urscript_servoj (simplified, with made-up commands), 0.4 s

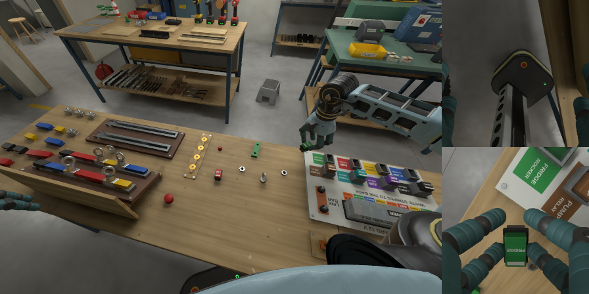R joints 71 84 -76 105 -101 88 16, 423 -453 990, 2 -14 -99, -99 -10 0, 14, tips 19 -15 131, 19 15 131, -19 17 132, -19 -17 132. L joints 132 99 -116 126 -86 106 -19, 336 398 1083, 0 0 -100, 68 -73 0, 112, tips 19 66 131, 19 -66 131, -19 -66 131, -19 66 131. Torso joints 753. Base. Head -16 50. Camera 126 -20 1449, 61 -18 -77, -28 -96 0
right: servoj([1.2406, 1.4715, -1.3200, 1.8404, -1.7564, 1.5344, 0.2719])
right: rq_move(222)
right: set_thumb([0.019, -0.015, 0.131])
right: set_index([0.019, 0.015, 0.131])
right: set_middle([-0.019, 0.017, 0.132])
right: set_ring([-0.019, -0.017, 0.132])
left: servoj([2.2991, 1.7355, -2.0277, 2.1913, -1.5042, 1.8502, -0.3273])
left: rq_move(0)
left: set_thumb([0.019, 0.066, 0.131])
left: set_index([0.019, -0.066, 0.131])
left: set_middle([-0.019, -0.066, 0.131])
left: set_ring([-0.019, 0.066, 0.131])
set_torso([0.753])
set_base([0.000, 0.000, 0.0000])
set_head([-0.2788, 0.8766])

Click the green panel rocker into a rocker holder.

right: servoj([1.1789, 1.6729, -1.3257, 1.7273, -1.6485, 1.3099, -0.8538])
right: set_thumb([0.019, -0.016, 0.131])
right: set_index([0.019, 0.015, 0.132])
right: set_middle([-0.019, 0.012, 0.130])
right: set_ring([-0.019, -0.012, 0.130])
left: servoj([2.2985, 1.7331, -2.0288, 2.1891, -1.5044, 1.8485, -0.3275])
